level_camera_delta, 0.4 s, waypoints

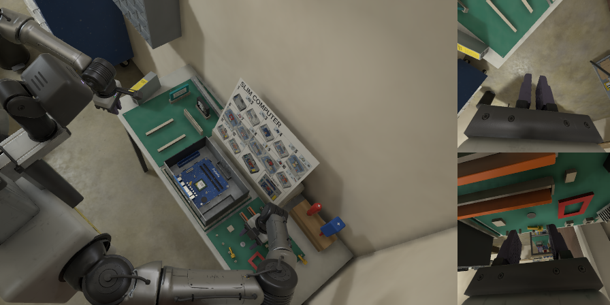R 170 1190 225, -38 88 -29, 61 0 -80, 50. L -323 929 611, 0 100 0, -28 0 -96, 12. Base. Camera 1254, 7 90 44, 100 -8 0

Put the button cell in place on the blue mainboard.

R501518501500500499500 L500500500500500500500 B500500500
